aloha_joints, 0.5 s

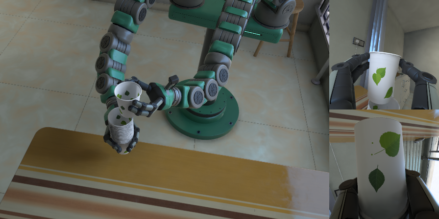R joints 13 25 0 14 -62 -18 -47, 996 -191 141, 83 54 -11, -54 84 3, 17, tips 0 -22 144, 12 8 145, -12 15 145. L joints -47 30 21 6 142 21 -46, 954 -192 338, 64 -60 48, -71 -70 6, 62, tips 0 40 146, 12 -39 147, -12 -38 147. Camera 1469 3 955, -62 -11 -77, -27 96 8
[-0.825, 0.517, 0.370, 0.103, 2.479, 0.369, -0.808, 0.49, 0.000, 0.040, 0.146, 0.012, -0.039, 0.147, -0.012, -0.038, 0.147, 0.221, 0.436, -0.001, 0.249, -1.074, -0.312, -0.824, 0.13, 0.000, -0.022, 0.144, 0.012, 0.008, 0.145, -0.012, 0.015, 0.145]

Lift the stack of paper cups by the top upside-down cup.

[-0.811, 0.523, 0.355, 0.100, 2.511, 0.372, -0.819, 0.46, 0.000, 0.038, 0.146, 0.012, -0.037, 0.147, -0.012, -0.037, 0.147, 0.246, 0.435, -0.021, 0.245, -1.128, -0.323, -0.775, 0.01, 0.000, -0.017, 0.143, 0.012, 0.004, 0.143, -0.012, 0.014, 0.145]
